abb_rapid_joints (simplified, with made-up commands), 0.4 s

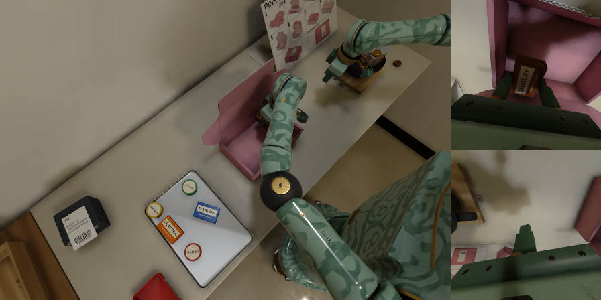R joints 97 72 -90 113 110 -97 69, 483 -364 133, 16 -2 -99, -4 100 -2, 0. L joints 91 -12 -87 55 100 -100 90, 562 -111 98, 20 -2 -98, 15 99 1, 51. Torso joints 265. Base. Camera 394 303 827, 27 -28 -92, -77 -63 -3
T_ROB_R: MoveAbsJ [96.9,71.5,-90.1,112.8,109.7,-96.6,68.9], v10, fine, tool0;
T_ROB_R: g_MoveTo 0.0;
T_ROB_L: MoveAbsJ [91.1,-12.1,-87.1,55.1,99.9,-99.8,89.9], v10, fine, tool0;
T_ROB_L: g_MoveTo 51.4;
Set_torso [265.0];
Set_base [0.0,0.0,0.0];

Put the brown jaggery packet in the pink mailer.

T_ROB_R: MoveAbsJ [96.9,71.6,-90.1,112.8,109.7,-96.5,68.8], v10, fine, tool0;
T_ROB_L: MoveAbsJ [83.9,-16.3,-89.5,46.0,90.9,-90.4,83.2], v200, fine, tool0;
T_ROB_L: g_MoveTo 42.8;
Set_base [-0.1,0.0,0.0];
